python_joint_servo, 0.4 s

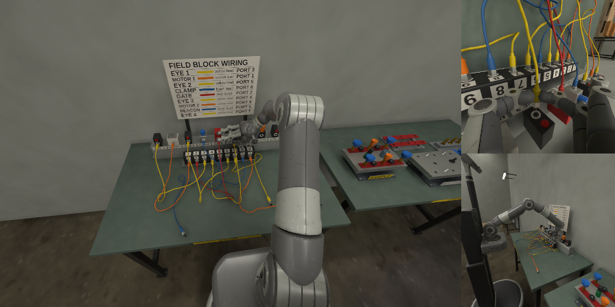R joints 15 51 3 76 20 78 -145, 723 32 127, 6 66 -75, 1 75 66, 5, tips 0 -18 157, 30 106 171, 0 10 160, -30 95 176. Torso joints 795. Base. Head -8 47. Camera 19 146 814, 67 -9 -73, -14 -99 0
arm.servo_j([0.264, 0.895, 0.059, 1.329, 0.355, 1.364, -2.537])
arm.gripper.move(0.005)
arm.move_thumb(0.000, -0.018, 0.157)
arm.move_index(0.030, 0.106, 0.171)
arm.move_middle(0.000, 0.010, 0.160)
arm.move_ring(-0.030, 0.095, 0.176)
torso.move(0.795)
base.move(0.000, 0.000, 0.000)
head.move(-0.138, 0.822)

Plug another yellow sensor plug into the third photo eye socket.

arm.servo_j([0.259, 0.907, 0.055, 1.303, 0.338, 1.386, -2.525])
arm.gripper.move(0.000)
arm.move_thumb(0.000, -0.004, 0.149)
arm.move_index(0.030, 0.108, 0.171)
arm.move_middle(0.000, -0.012, 0.145)
arm.move_ring(-0.030, 0.094, 0.176)
